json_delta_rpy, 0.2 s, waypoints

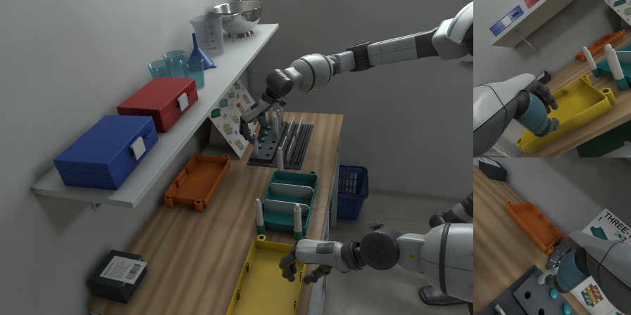R 841 -330 107, 0 0 -100, 100 0 0, 12, tips 22 40 153, 34 70 155, 9 75 155. L 774 357 89, 32 -11 -94, -89 32 -34, 20, tips 21 -38 153, 34 -78 155, 9 -79 155. Base. Camera 870 963 883, 4 -83 -55, -99 3 -12

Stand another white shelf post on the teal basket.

{"right": {"position": {"x": 0.0, "y": 0.0, "z": 5.0}, "grip": 0.00, "thumb": {"thumb_x": 3.0, "thumb_y": 25.0, "thumb_z": -9.0}, "index": {"index_x": -2.0, "index_y": -11.0, "index_z": -5.0}, "middle": {"middle_x": -1.0, "middle_y": -11.0, "middle_z": -5.0}}, "left": {"position": {"x": -0.2, "y": -0.1, "z": 0.3}, "thumb": {"thumb_x": -0.4, "thumb_y": 0.1, "thumb_z": 0.3}, "index": {"index_x": 0.1, "index_y": -0.3, "index_z": -0.5}, "middle": {"middle_x": 0.0, "middle_y": 0.1, "middle_z": 0.0}}, "base": {"forward": 0.2, "left": 0.0, "turn_left": 0.0}}
